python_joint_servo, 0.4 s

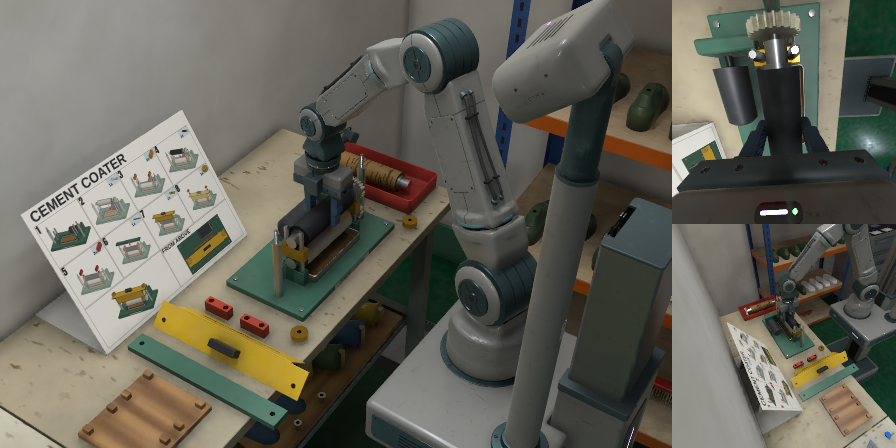R joints 17 22 4 115 -2 42 77, 490 -99 115, 0 0 -100, -100 -4 0, 47. Torso joints 484. Base. Camera -352 1030 1208, 46 -64 -62, -81 -59 1
arm.servo_j([0.293, 0.388, 0.076, 2.016, -0.039, 0.740, 1.337])
arm.gripper.move(0.047)
torso.move(0.484)
base.move(0.000, 0.000, 0.000)

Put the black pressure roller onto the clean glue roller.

arm.servo_j([0.291, 0.349, 0.076, 2.000, -0.034, 0.795, 1.334])
arm.gripper.move(0.061)
